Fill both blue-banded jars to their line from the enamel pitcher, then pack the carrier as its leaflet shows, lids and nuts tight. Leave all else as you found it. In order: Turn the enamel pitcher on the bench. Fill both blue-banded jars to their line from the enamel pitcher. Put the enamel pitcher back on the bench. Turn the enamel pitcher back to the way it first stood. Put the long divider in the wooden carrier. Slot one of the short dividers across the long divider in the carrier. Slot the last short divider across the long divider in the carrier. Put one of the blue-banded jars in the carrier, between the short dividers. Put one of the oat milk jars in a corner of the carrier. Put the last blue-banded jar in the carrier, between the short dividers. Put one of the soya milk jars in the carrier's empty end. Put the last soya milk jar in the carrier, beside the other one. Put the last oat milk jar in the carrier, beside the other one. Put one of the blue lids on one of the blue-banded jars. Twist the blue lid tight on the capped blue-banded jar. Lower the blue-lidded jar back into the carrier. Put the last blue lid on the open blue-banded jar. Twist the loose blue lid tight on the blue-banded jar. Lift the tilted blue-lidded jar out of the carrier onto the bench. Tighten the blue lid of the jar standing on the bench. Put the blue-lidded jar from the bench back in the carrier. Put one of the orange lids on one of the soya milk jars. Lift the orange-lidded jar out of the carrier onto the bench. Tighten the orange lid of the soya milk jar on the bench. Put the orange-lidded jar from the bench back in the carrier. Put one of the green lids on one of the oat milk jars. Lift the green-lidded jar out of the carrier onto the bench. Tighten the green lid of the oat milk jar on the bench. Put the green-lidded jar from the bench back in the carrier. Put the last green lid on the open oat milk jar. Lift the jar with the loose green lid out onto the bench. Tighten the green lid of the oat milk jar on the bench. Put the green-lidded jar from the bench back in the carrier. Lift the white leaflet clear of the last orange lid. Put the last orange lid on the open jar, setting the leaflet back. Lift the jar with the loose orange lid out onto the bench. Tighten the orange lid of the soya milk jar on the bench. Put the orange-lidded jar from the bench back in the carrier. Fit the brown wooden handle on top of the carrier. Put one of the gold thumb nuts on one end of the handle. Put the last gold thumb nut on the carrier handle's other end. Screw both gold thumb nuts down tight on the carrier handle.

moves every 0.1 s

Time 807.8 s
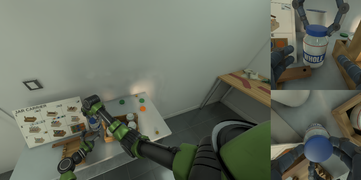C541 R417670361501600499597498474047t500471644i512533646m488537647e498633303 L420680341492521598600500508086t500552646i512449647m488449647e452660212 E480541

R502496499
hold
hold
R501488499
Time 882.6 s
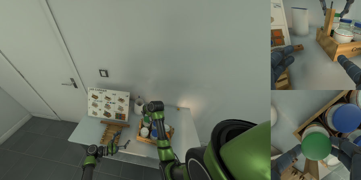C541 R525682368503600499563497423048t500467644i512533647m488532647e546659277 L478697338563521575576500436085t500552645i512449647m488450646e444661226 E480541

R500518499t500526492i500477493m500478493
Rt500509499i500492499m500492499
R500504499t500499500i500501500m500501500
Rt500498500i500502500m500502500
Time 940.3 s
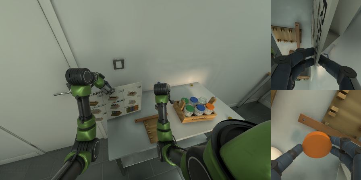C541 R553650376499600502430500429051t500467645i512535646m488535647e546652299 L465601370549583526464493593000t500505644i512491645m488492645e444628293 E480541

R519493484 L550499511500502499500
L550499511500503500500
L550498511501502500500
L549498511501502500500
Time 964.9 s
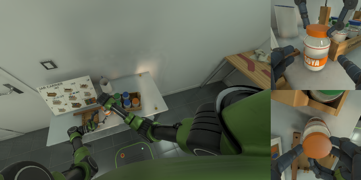C556 R433699341490599493555500417049t500468644i512533646m488534646e520648282 L427711329546520587588500453086t500552646i512449647m488449647e439656236 E483556

Rt500533488i500473492m500469491 L515505524
L514505523
L512504521
L511504518t500496500i500504500m500503500
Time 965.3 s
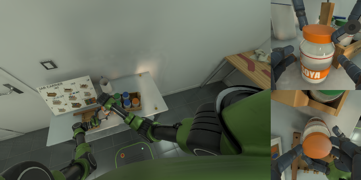C556 R433699341490599493555500417049t500468644i512533646m488534646e520649282 L431713337546520587588500453086t500552646i512449647m488449647e436655240 E483556

L508502511t500489500i500512500m500511500
Lt500489500i500512500
Lt500489500i500512500m500511500
L501499499t500501500i500512500m500512500
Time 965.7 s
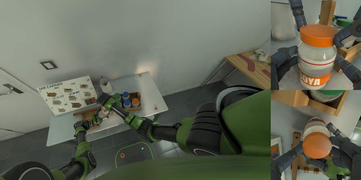C556 R433699341490599493555500417049t500468644i512533646m488534646e520648282 L433714339546520587588500453067t500543646i512459647m488460647e436655242 E483556

Lt500500499i500501500m500500499
Lt500485498i500509499m500509499
Lt500469493i500518496m500517496
Lt500461489i500528494m500527494
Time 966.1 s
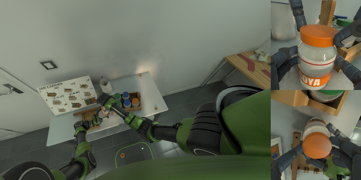C556 R433699341490599493555500417049t500468644i512533646m488534646e520648282 L433714339546520587588500453064t500541645i512460647m488461647e436655242 E483556

Li500529493
R502499499501502500500 Lt500463489i500531492m500530493
R502499499501512500500
R502499499500524500500
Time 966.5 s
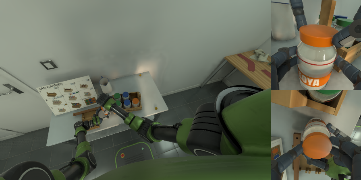C556 R434699341490599494549500413049t500468644i512533646m488534646e520649281 L433714339546521587588500453063t500541645i512460647m488461647e436655242 E483556

R502499499500533500500
R502499499500537500500
R502499499501537500500
R502499499500538500500
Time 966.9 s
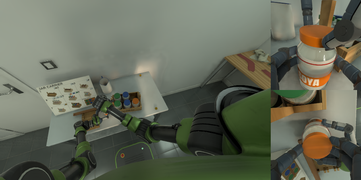C556 R434700341488599499509500400049t500468644i512533646m488534646e518648281 L433714339546521586588500453063t500541645i512460647m488461647e436655242 E483556

R502499499500538500500
R501499499500538499500
R501499499500538499500
R501499499500536499500
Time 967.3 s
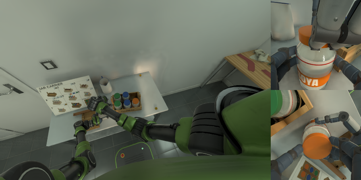C556 R434700341489599504466500406048t500468644i512532646m488534646e512645282 L433714339547521586588500452063t500540644i512459647m488460647e435655242 E483556

R501499499500526500500
R501499499500515500500
Lt500466491i500534492m500533492
hold
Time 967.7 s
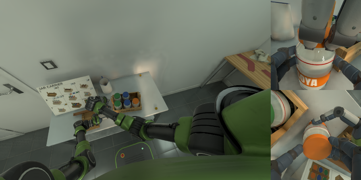C556 R434700341490599505451500413048t500468644i512531646m488535646e509643283 L433714339548521585587500451063t500539644i512458647m488459647e435654243 E483556

hold
R501500500t500526492i500482495m500475494
Rt500509498i500494499m500491499
R500500500t500499500i500502500m500501500
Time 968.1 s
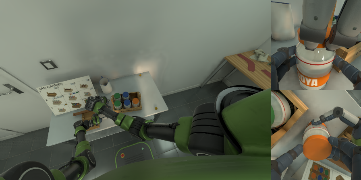C556 R434700341490599505450500413049t500468644i512531646m488536647e508643283 L433714340547521586588499452063t500539644i512458647m488459647e435654243 E483556

Rt500498500i500503500m500502500
Rt500497500i500503500m500502500
Rt500496500i500504500m500503500
Rt500494501i500505501m500503500
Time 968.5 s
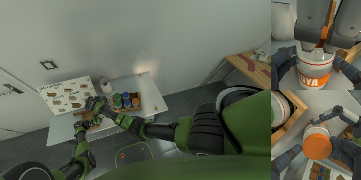C556 R434700341490599506449500414057t500463645i512536646m488539647e508643283 L433714339546521586588500453063t500539644i512458647m488459647e436655242 E483556

Ri500505501m500502500
Rm500499500
Rt500499500i500501500m500499500
R501500499500496500500
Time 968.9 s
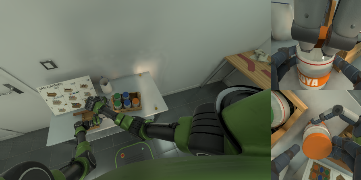C556 R434700341490599505450500414063t500460645i512539647m488539647e508643283 L433714339546521586588500453063t500539644i512459647m488459647e436655242 E483556

R501499500500477500500
R501499500500458500500t500504500i500496500m500496500
R501498500501461500500t500512500i500488500m500488500
R502498500501477501500t500512500i500488500m500488500
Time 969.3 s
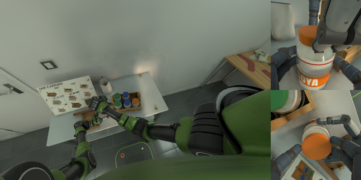C556 R434700341489599501486500401052t500465646i512534647m488535647e513646282 L433714339546521587588500453063t500539644i512459647m488459647e436655242 E483556

R501499500t500512500i500488500m500497500
Rt500507499i500495499m500495499
Rt500520494i500484496m500484496
Rt500532487i500474492m500473492
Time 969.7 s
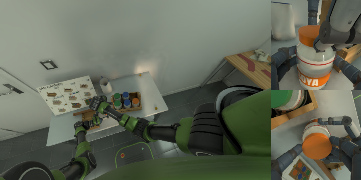C556 R434700341489599501488500401050t500467645i512534647m488535647e514646281 L433714339545520587589500454063t500540644i512459647m488460647e436655242 E483556

Rt500535486i500471491m500470491
Rt500535485i500470490m500469490
Rt500534486
R501498499500500500500
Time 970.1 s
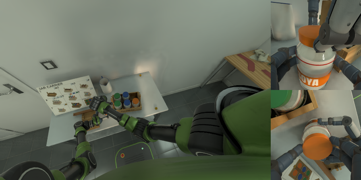C556 R434700341489599501488500401048t500468645i512533647m488534647e514646281 L433714339545520587589500454063t500540644i512459647m488460647e436655241 E483556

R501498499500507500500
R501499499500516500500
R501499499501522500500
R501499499501525500500
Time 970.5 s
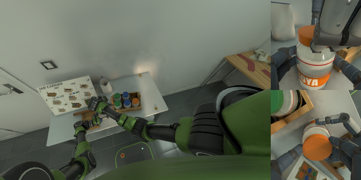C556 R434700341489599503472500404047t500469645i512532646m488535647e512645282 L433714339546520586588500453063t500539644i512459647m488460647e436655242 E483556

R501499500501526500500
R501499500500526501500t500526491i500479495m500475494
R500499500500519501500t500509498i500493499m500491499 Lt500467492i500534490m500533491
Rt500499500i500502500m500499500
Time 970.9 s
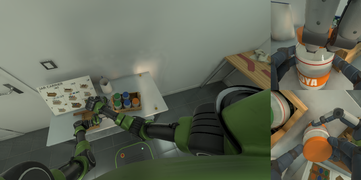C556 R434700341490599505449499414048t500468645i512530646m488536647e508643283 L432714340547521586588499452063t500538644i512457647m488458647e435654243 E483556

R499499501501505500500t500497500i500504500m500501500
Rt500497500i500505500m500502500
Rt500497500i500504500m500503500
Rt500495501i500504501m500504500
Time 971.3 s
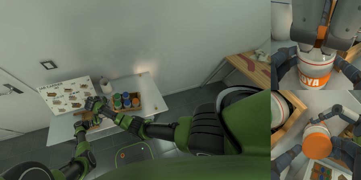C556 R434700341490599506447500415057t500464645i512537646m488539647e507642283 L433714339546521586588500453063t500540645i512460646m488460647e436655242 E483556

Rt500495501i500504501m500501500
Ri500502501 Lt500464490i500531492m500530492
hold
R502499499500497500500
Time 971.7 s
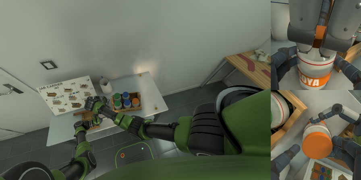C556 R434700341490599506447500415063t500460646i512539647m488540647e507642283 L433714339546521586588500453063t500541645i512460646m488460646e436655242 E483556

R501498499500483500500
R501498499500466500500
R502499500500453500500
R502499500500451501500t500504500i500496500m500496500
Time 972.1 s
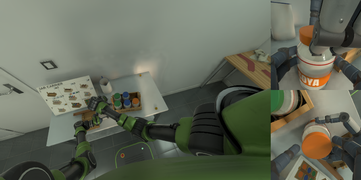C556 R434700341489599501483500401062t500460646i512539647m488540647e512645282 L433714339546521586588500453063t500541645i512460646m488460646e436655242 E483556

R502499501501465501500t500512500i500488500m500488500
R501499500501482501500t500512500i500488500m500488500
Rt500512500i500496500m500496500
Rt500507498i500494498m500495498
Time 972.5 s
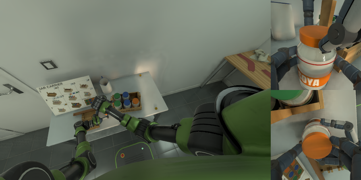C556 R433700341489599499506500400051t500467647i512535648m488535648e516647281 L433714339546521587588500453063t500541645i512460646m488460646e436655242 E483556

Rt500520493i500483495m500484495
Rt500531487i500472492m500472492
Rt500534485i500470491m500471491
Rt500533486
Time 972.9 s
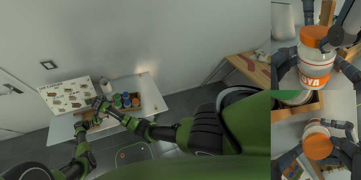C556 R434700341489599499506500400048t500469644i512534646m488534646e516647281 L433714339545520587589500453063t500541645i512460646m488460646e436655241 E483556

Rt500532487m500471491
R501497499500501500500
R501498499500507500500
R501498499500515500500
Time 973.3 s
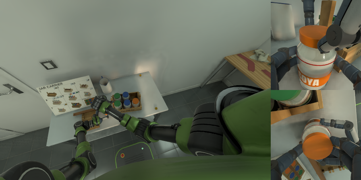C556 R434700341489599499502500400048t500469644i512534646m488534646e516647281 L433714339546520587588500453063t500541645i512460646m488460646e436655242 E483556

R502499499500521500500
R502499499501524501500
R501499499501526501500
R501499499501525500500
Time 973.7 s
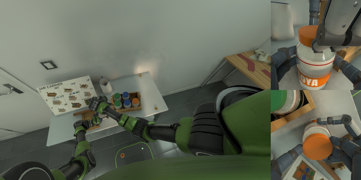C556 R434700341489599503477500403048t500469644i512534646m488535646e513646281 L433714339548521585587500451063t500539644i512459647m488460647e435654243 E483556

R501499499500519500500 Lt500466491i500533491m500532492
R501499500500512500500
hold
Ri500474493m500469491
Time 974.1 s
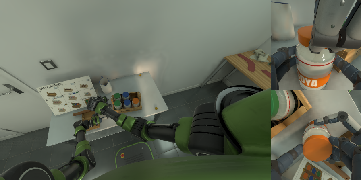C556 R434701341490599503465500406047t500469644i512532646m488535646e511644282 L433714340547521586588500452063t500539644i512459647m488459647e435654243 E483556

hold
Rt500525492i500480495m500476494
R500498500t500509498i500493499m500492499
Rt500499500i500501500m500501500
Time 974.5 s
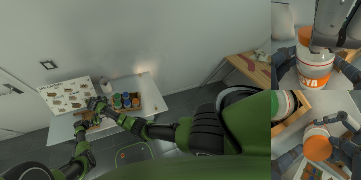C556 R434700341490599503465500406049t500468644i512533646m488536647e511644282 L433714340547521586588499452063t500539644i512459647m488459647e435654243 E483556

Rt500498500i500502500m500502500
Rt500497500i500503500m500502500
Rt500496500i500503500m500503500
Rt500494500i500503500m500504500
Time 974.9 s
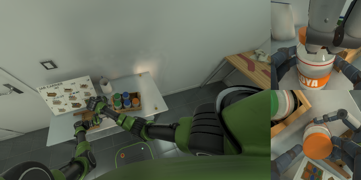C556 R434700341489599504464500407057t500464644i512537646m488539647e510644282 L433714339546521586588500453063t500540644i512459646m488460647e436655242 E483556

Rt500495501i500503500m500502500
R502500499500497500500m500499500
R502499499500484500500i500501500
R501498499500469500500
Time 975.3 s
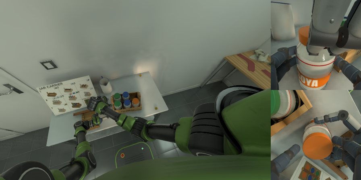C556 R434700341489599503473500404062t500460645i512539646m488540647e511644282 L433714339546521586588500453063t500540644i512459646m488460647e436655242 E483556

R501498500500457500500
R501498500500455501500t500504500i500496500m500496500
R501499500501468501500t500512500i500488500m500488500
R501499500501483501500t500512500m500488500
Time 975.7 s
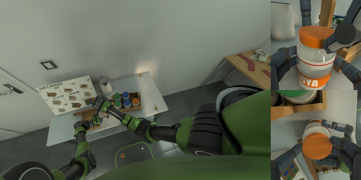C556 R433700341489599498518500402052t500465646i512535646m488535647e517647281 L433714339546521587588500453063t500540644i512459646m488460646e436655242 E483556

Rt500512500i500497501m500501500
Rt500512497i500491498m500491498
Rt500524492i500479495m500479495
Rt500533485i500469490m500468490
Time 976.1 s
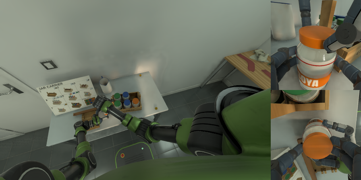C556 R433700341489599498521500402050t500468645i512535647m488535647e518648281 L433714339546521587589500453063t500540645i512460646m488460646e436655242 E483556

Ri500470491m500470491
R502498499500501500500t500533486i500469491m500469491
R502498499500508500500
R502499499500516500500
